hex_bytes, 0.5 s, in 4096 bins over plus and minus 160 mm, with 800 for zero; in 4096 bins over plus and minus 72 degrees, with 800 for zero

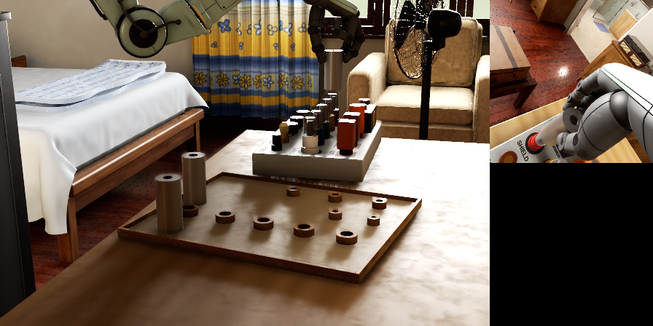R 194 226 1618, 1 100 0, 96 -1 28, 32, tips 19 30 148, 30 82 150, 7 82 150, -13 52 67. Camera 433, -1 28 96, 100 2 0

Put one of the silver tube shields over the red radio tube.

8077EFA497F8814800D8E800800800800800800800800800800800800
